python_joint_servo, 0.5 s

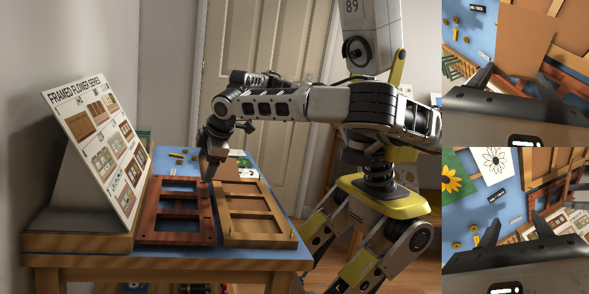R joints 121 85 -113 130 -83 60 -120, 393 -248 137, 40 39 -83, 15 87 47, 63. L joints 104 18 -108 78 -58 56 -136, 511 -34 106, 3 -48 -88, 12 87 -47, 84. Torso joints 287. Base. Camera 783 739 403, -36 -89 -28, -93 34 10
right.servo_j([2.116, 1.478, -1.979, 2.268, -1.455, 1.055, -2.099])
right.gripper.move(0.063)
left.servo_j([1.810, 0.306, -1.876, 1.358, -1.005, 0.973, -2.376])
left.gripper.move(0.084)
torso.move(0.287)
base.move(0.000, 0.000, 0.000)

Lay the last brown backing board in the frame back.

right.servo_j([2.156, 1.395, -2.091, 2.229, -1.462, 1.320, -2.111])
right.gripper.move(0.083)
left.servo_j([1.991, 0.475, -2.053, 1.646, -1.194, 1.056, -2.323])
left.gripper.move(0.078)
